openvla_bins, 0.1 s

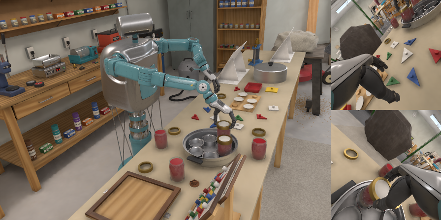R 296 71 1335, 9 89 44, 86 16 -49, 65, tips 16 5 124, 24 86 126, 7 85 125. L 307 -138 1788, 8 90 44, -67 -27 69, 79, tips 15 0 124, 24 -93 126, 7 -94 125. Base. Camera 818, -8 -89 -44

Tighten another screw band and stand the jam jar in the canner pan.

128 128 128 128 128 128 134 128 128 128 128 128 128 128 128 128 128 128 128 128 128 128 209 128 128 128 128 128 128 128 128 128 128 128 128
